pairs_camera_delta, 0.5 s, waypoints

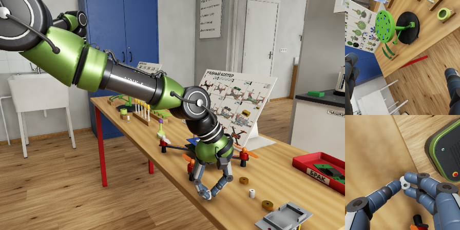R 94 190 583, -5 96 27, -99 -1 -15, 2, tips 0 -10 144, 12 11 146, -12 9 145. L -389 -247 1173, 22 48 85, -21 87 -44, 126, tips 0 75 145, 12 -74 147, -12 -74 147. Base. Camera 1148, -1 -96 -27

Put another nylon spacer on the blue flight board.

R: position x=-2 y=-91 z=-9 rotation rx=+0.0 ry=-1.4 rz=-0.5 grip=-2 thumb thumb_x=+0 thumb_y=+4 thumb_z=-1 index index_x=+0 index_y=-4 index_z=-2 middle middle_x=+0 middle_y=-2 middle_z=-1 | L: rotation rx=+0.0 ry=+0.0 rz=+0.1 | base forward=+0 left=+0 turn_left=+0.0
